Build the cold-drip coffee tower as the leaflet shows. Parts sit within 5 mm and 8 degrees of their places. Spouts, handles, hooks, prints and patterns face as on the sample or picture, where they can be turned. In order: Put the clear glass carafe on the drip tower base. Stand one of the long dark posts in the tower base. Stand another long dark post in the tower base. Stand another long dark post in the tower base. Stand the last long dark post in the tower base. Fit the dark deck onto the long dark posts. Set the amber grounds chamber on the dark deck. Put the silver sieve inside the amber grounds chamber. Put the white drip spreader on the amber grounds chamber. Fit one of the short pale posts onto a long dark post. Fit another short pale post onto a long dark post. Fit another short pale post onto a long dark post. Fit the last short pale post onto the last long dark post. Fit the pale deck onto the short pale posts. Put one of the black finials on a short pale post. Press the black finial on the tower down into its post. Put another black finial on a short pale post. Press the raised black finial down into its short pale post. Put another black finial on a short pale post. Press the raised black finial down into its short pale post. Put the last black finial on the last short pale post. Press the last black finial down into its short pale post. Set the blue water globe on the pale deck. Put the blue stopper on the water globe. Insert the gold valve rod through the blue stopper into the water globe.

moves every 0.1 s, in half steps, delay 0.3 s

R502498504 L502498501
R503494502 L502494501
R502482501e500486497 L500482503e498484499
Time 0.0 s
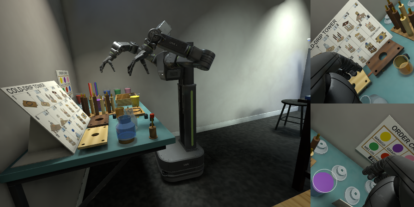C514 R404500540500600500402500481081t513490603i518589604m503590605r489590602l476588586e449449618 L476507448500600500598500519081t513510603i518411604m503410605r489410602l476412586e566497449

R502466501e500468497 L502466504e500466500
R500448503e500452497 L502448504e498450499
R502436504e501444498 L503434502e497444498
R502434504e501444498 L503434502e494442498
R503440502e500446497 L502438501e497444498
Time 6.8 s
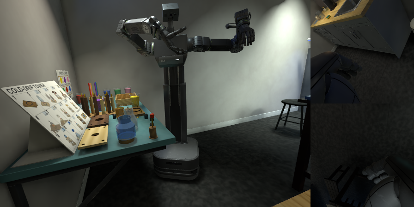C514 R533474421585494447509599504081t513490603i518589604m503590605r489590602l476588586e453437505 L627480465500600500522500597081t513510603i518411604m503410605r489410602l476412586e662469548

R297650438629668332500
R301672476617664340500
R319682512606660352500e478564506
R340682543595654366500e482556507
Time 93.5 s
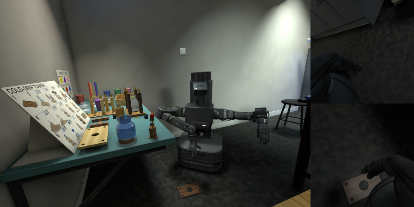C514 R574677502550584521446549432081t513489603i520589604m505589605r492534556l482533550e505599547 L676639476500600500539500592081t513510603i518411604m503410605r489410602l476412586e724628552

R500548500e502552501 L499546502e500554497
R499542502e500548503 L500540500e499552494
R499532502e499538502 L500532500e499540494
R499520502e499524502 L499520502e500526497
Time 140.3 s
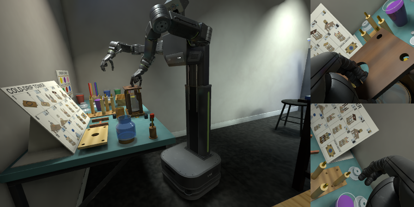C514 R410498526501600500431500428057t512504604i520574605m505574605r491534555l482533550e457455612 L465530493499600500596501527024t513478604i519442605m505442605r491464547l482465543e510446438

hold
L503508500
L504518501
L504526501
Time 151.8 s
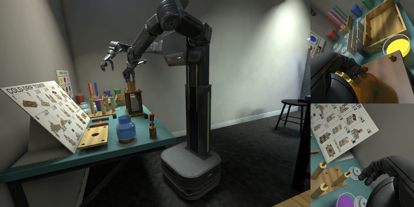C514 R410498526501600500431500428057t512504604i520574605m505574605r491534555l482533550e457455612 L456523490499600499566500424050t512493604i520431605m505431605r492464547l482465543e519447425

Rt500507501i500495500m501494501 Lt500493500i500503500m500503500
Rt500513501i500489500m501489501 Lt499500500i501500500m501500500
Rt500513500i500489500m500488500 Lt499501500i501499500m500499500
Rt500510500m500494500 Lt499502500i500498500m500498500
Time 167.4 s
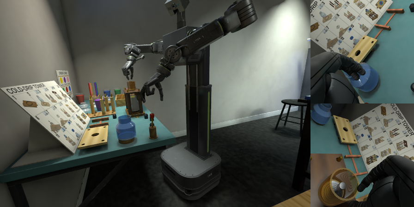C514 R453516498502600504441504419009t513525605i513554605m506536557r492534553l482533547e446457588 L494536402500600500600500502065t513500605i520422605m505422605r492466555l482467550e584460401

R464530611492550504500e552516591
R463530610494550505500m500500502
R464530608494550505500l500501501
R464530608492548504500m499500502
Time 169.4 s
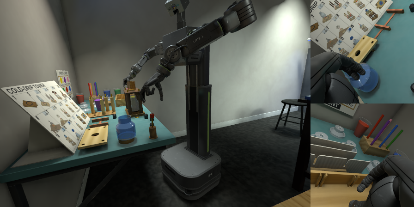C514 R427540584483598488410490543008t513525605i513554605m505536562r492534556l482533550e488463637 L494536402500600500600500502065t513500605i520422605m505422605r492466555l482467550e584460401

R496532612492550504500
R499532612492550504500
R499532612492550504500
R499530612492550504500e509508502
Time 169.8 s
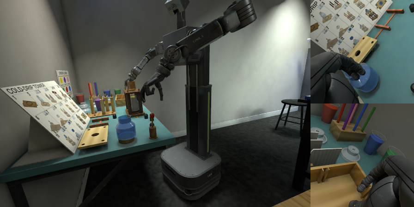C514 R425545602478597490426490566008t513525605i513554605m505536562r492534556l482533550e492463639 L494536402500600500600500502065t513500605i520422605m505422605r492466555l482467550e584460401

R499530612492548504500
R499530612494548505500
R499532612494550505500
R499532612494550505500
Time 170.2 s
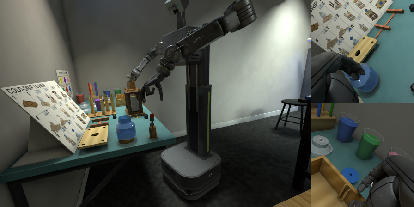C514 R424551622472596492450493586008t513525605i513554605m505536562r492534556l482533550e495464640 L494536402500600500600500502065t513500605i520422605m505422605r492466555l482467550e584460401

R498530609492548504500
R499528604492546504500
R498528589495540504500e464500485
R500530563496528502500e454500481
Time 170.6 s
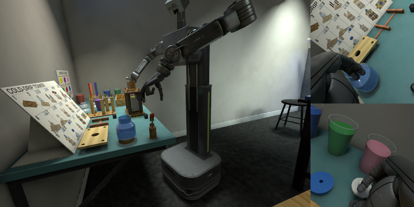C514 R423556638469595495472496596008t513525605i513554605m505536562r492534556l482533550e494464640 L494536402500600500600500502065t513500605i520422605m505422605r492466555l482467550e584460401

R500526537499518502500e459498482
hold
R502508507
hold
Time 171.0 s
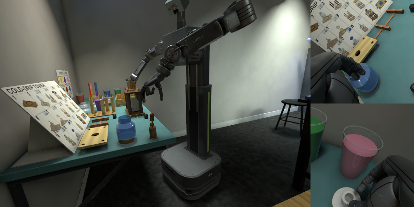C514 R423561653466594499494499600008t513525605i513554605m505536562r492534556l482533550e489465638 L494536402500600500600500502065t513500605i520422605m505422605r492466555l482467550e584460401

hold
hold
hold
Rt499499500i500501500m500500501
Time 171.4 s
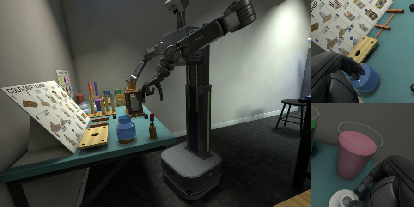C514 R423563655466594500498499600008t513525605i513554605m505536562r492534556l482533550e486465636 L493536402500600500600500502065t513500605i520422605m505422605r492466555l482467550e584460401

Rt499492501i500510502m500501510
Rt499479502i501522502m499509527
Rt500470499i503529499m499534539
Rt501472497i506524497m499550532
Ri506515497m501540516
Rm502524502
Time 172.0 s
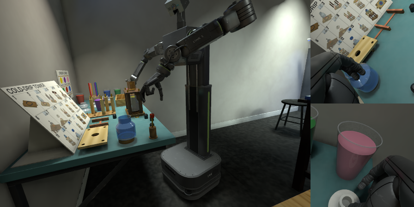C514 R423563655466594500498499600021t512517606i513564607m505537573r492534556l482533550e485465636 L494536402500600500600500502065t513500605i520422605m505422605r492466555l482467550e584460401

Rt500497499m501510499
hold
Rm500503500
hold
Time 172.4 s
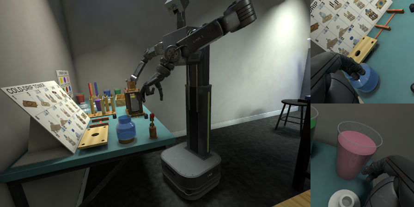C514 R423563655466594500498499600081t513490603i519589604m505584605r492534556l482533550e485465636 L494536402500600500600500502065t513500605i520422605m505422605r492466555l482467550e584460401

hold
Rt500504501i500499500m500498500
Rt500512501i500494501m500492500
Rt500517501i500489501m500487500
Rt499514500i500486500m500487500
Rt499513500i500488500m500487500
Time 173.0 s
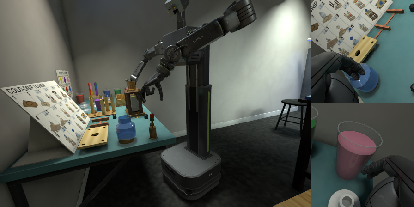C514 R423563655466594500498499600081t513491604i520588605m505589605r492534556l482533550e485465636 L494536402500600500600500502065t513500605i520422605m505422605r492466555l482467550e584460401

Rt500506500i500489500m500488500
Rt500506500i500495500m500495500
Ri500495500m500495500
Ri500499500m500499500
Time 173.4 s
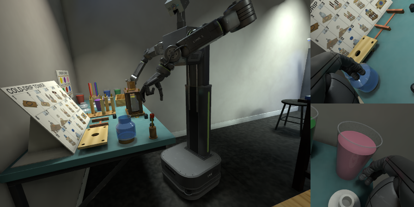C514 R423563655466594500498499600051t512509604i520572605m505573605r492534556l482533550e485465636 L494536402500600500600500502065t513500605i520422605m505422605r492466555l482467550e584460401

Rt500506500i500498500m500497500r500500498l501500499
Rt500501500i500498500r499500500l501500500
Rt500503500i500497500m500498500r500500499
Rt500498500i500499500r500500501l500500501
R496504499
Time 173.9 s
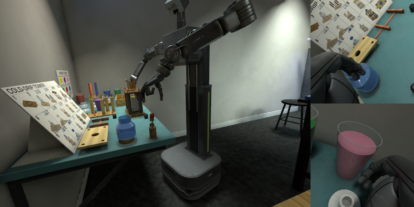C514 R423563655466594500498499600041t513514604i520567605m505567605r492534555l482533550e485465636 L494536402500600500600500502065t513500605i520422605m505422605r492466555l482467550e584460401

R490512497
R485524496498500499500
R485532496
R490532497
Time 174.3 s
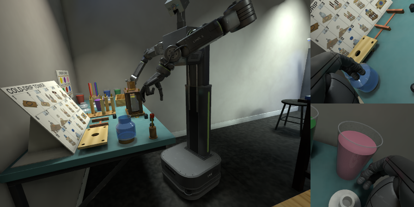C514 R423564655466594500498499600039t512514604i520565605m505565605r492534556l482533550e485465636 L494536402500600500600500502065t513500605i520422605m505422605r492466555l482467550e584460401

R496530499
R500522500499500502500
hold
hold
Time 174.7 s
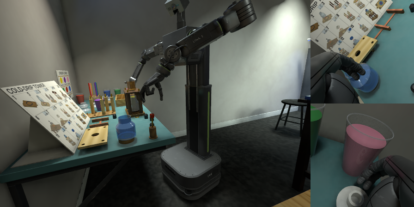C514 R420569654466594499498500600039t512514604i520565605m505565605r492534556l482533550e479467632 L493536402500600500600500502065t513500605i520422605m505422605r492466555l482467550e584460401

hold
hold
Rt500503500i500496500m500497500
Rt500505500i500495500m500496500
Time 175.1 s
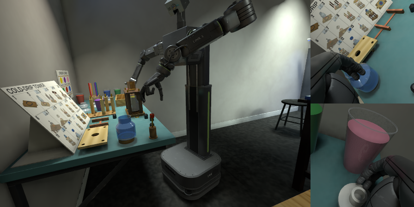C514 R420571654466594499498500600039t512514604i520565605m505565605r492534556l482533550e477468631 L494536402500600500600500502065t513500605i520422605m505422605r492466555l482467550e584460401

Rt500501500i500495500
Rt500499500i500495500m500496500
Ri500495500m500496501
Ri500495500m500496501
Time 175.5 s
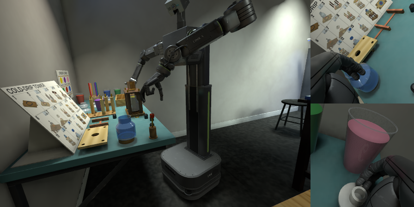C514 R420571654466594499498500600035t513515604i520562605m505563605r492534556l482533550e477468631 L494536402500600500600500502065t513500605i520422605m505422605r492466555l482467550e584460401

Ri500495500m500496501
Ri500495500m500495500
Ri500495500m500495500
Ri500495500m500495500
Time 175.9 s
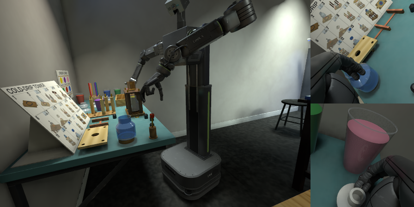C514 R420571654466594499498500600031t512514604i520556605m505559605r492534556l482533550e477468631 L494536402500600500600500502065t513500605i520422605m505422605r492466555l482467550e584460401

Ri500495500m500496500
Ri500494500m500496501
Ri500494500m500496501
Ri500496500m500496501
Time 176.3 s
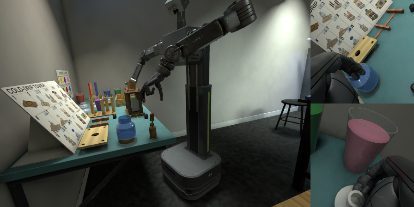C514 R420571654466594499498500600025t512514604i520550606m506552605r492534556l482533550e477468631 L494536402500600500600500502065t513500605i520422605m505422605r492466555l482467550e584460401

Ri500500499m500496500
Rm500495500
Rt500504500i500499499m500497500
Rt501510499i499495499m500500499r500500499l500500499
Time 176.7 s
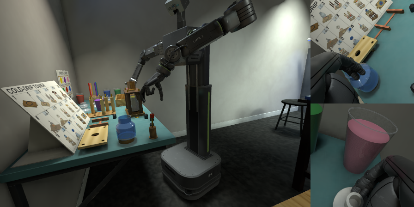C514 R420571654466594499498500600022t512512604i520546606m506547605r492534556l482533550e477468631 L494536402500600500600500502065t513500605i520422605m505422605r492466555l482467550e584460401

Rt501515498i499493498m499498498r500500498l500500498
Rt501517498i498492498m499496498r500500497
R502494501500498500500t501514498m499496498l501500498
R503478500500494500500t501514498m500496498r500500498l501501498
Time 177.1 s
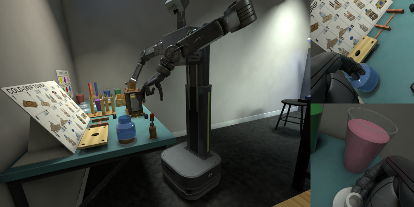C514 R420571654466594499498500600020t512513605i520545606m506545605r492534555l482533550e477468631 L494536402500600500600500502065t513500605i520422605m505422605r492466555l482467550e584460401

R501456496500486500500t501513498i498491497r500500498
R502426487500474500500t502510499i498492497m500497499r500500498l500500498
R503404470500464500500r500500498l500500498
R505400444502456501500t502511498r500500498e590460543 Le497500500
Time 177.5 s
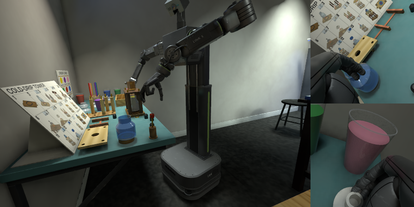C514 R420569654466594498496501600018t512515605i520546606m505545605r492534552l483534547e478467631 L493536402500600500600500502065t513500605i520422605m505422605r492466555l482467550e584460401

R507406418500452503500t502513498i498492497r500500498l500500498
R506424392500452503500t502515497m500497498r500500498
R506438375499452502500i498491496r500501498l500501498
R508450366500452500500
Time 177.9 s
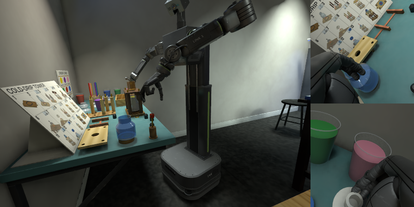C514 R421556648468594492477500597018t512514605i520545606m505545605r492534550l482534545e491463639 L494535402500600500600500502065t513500605i520422605m505422605r492466555l482467550e584460401

R509454362500452500500t502513498i497490496
R508456359499452502500i497490496r500501499
R510456357499452502500
R512458357497452500500
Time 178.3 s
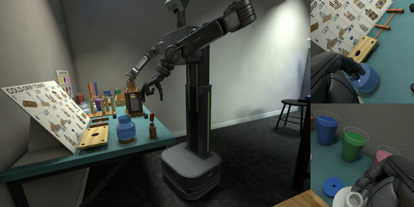C514 R421546629470594484453500588018t512515604i521546606m505545604r492534548l482535543e498458641 L493536402500600500600500502065t513500605i520422605m505422605r492466555l482467550e584460401

R514458358498454499500
R516458359498454499500
R518456359500454500500e472512491
R521458358499452502500
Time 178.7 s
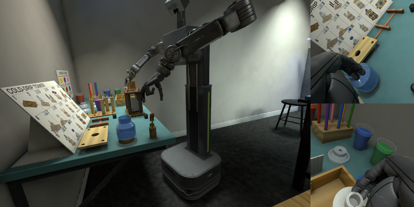C514 R423539606475594477432500573018t512515605i520546606m505545604r492535547l482535543e498457641 L494536402500600500600500502065t513500605i520422605m505422605r492466555l482467550e584460401

R524458361499452502500
R529458362497452500500
R532458364498454499500i498489496m500498500r499501500
R535458364498454499500
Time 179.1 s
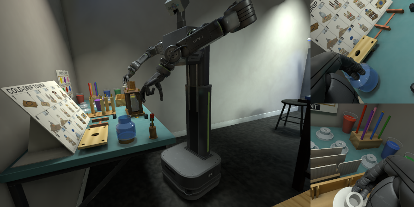C514 R425532583482594472415500553018t512515605i520546606m505545604r492535547l482535543e493459639 L494536402500600500600500502065t513500605i520422605m505422605r492466555l482467550e584460401

R539458364500454500500
R542458364500452500500
R545460366499452502500
R548460366497454500500t504513498
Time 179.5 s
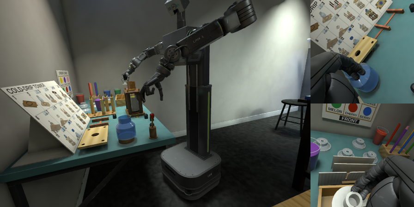C514 R430526560490594468405500530018t511515605i521545606m505545605r491536547l482535543e485461636 L494536402500600500600500502065t513500605i520422605m505422605r492466555l482467550e584461401

R550460367497454500500
R552458367498454499500e414508421
R551460368500454500500e414502411
R551460368500454500500i496489495e417498400
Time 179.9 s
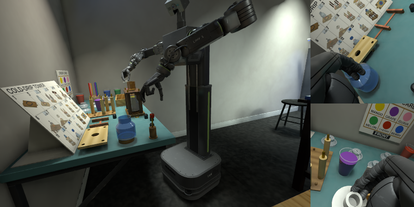C514 R437519539498594466400500504018t511515605i522545606m505545605r491536547l482535543e473464628 L494536402500600500600500502065t513500605i520422605m505422605r492466555l482467550e584461401

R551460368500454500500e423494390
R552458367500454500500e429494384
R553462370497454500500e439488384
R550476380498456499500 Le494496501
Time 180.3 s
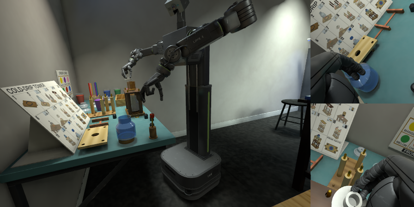C514 R445513517507594467402500479018t512515605i521545606m505545605r491536547l482535543e459465614 L494536402500600500600500502065t513500605i520422605m505422605r492466555l482467550e585461401

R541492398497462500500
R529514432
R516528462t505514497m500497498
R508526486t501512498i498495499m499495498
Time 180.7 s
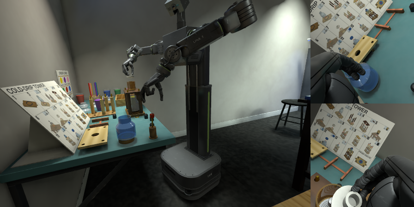C514 R454508496515594470411500455017t512515605i521545606m505544605r491536547l482535543e448464596 L494536402500600500600500502065t513500605i520422605m505422605r492466555l482467550e585461401

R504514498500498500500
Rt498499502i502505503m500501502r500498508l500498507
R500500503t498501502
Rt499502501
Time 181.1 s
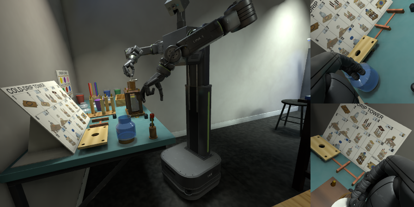C514 R456512489517594471414500449000t515527603i518537603m505540603r491536547l482535543e446465587 L494536402500600500600500502065t513500605i520422605m505422605r492466555l482467550e584460401

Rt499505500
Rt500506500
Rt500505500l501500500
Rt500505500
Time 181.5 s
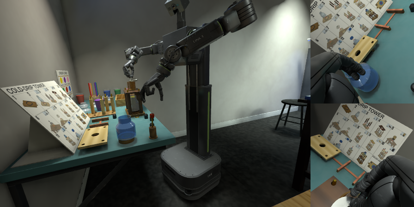C514 R456512489517594471414500448000t513529604i520541605m505542605r491534555l482533550e446466587 L494536402500600500600500502065t513500605i520422605m505422605r492466555l482467550e584460401

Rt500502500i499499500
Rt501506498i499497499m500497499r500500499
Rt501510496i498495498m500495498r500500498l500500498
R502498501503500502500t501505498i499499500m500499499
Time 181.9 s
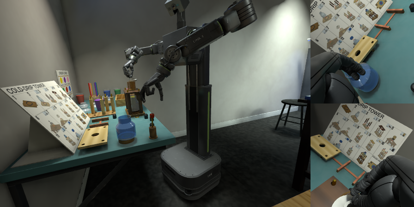C514 R456512490517594471414500448000t513533605i520542605m505542605r491534555l482533550e446466587 L494536402500600500600500502065t513500605i520422605m505422605r492466555l482467550e584460401

R502494501508500503500t500492500i502512502m500511501r501500500l500500499
R504492501515500506500t500481501i502519501m501522501r500500502l500500501
R509490502521500508500t500479501i500521500m500521501e490472460
R513492502526498512500i499515498m500514499e490456453
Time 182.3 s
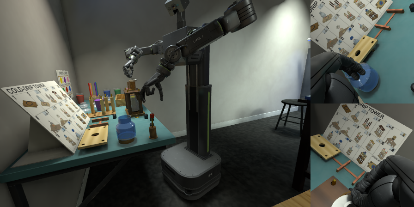C514 R456512489517595473414500448000t513534604i520543606m505543605r492534553l482533548e445465586 L494536402500600500600500502065t513500605i520422605m505422605r492466555l482467550e584460401

R514494505526500512500i499508499l500500501e492446447
R515496506526500512500e494438448
R517496508526500512500m500501500e499438442
R515496506524500511500e501444446
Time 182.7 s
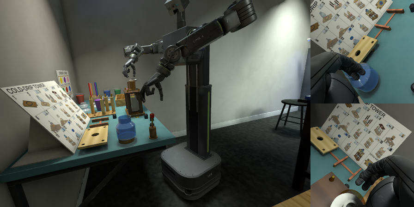C514 R457511490513598483415502448036t513515605i520563605m506564605r491534555l482533549e444462582 L494536402500600500600500502065t513500605i520422605m505422605r492466555l482467550e584460401

R512498507520500510500l501500500e501452458
R508498506514500505500
hold
hold
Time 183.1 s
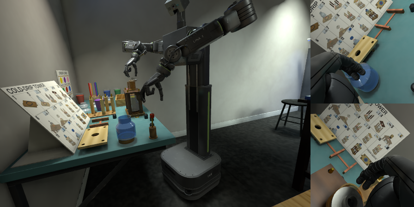C514 R460511491506600498414504449039t513513605i520565605m506565605r491534556l482533550e444451571 L494536402500600500600500502065t513500605i520422605m505422605r492466555l482467550e584460401

hold
hold
R502504501498500506500e500494493
R503508502496500512500e500490490
R505512504495500514500e501492486
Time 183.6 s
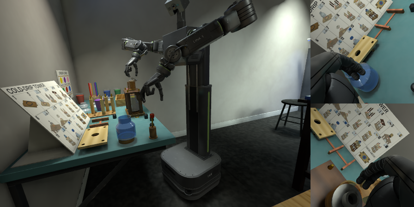C514 R460511492505600501414505449039t513513605i520565605m506565605r491534556l482533550e444449570 L494536402500600500600500502065t513500605i520422605m505422605r492466555l482467550e584460401

R504514505494500511500e502490487
R504518505e502494487
R502522504e501492488
hold
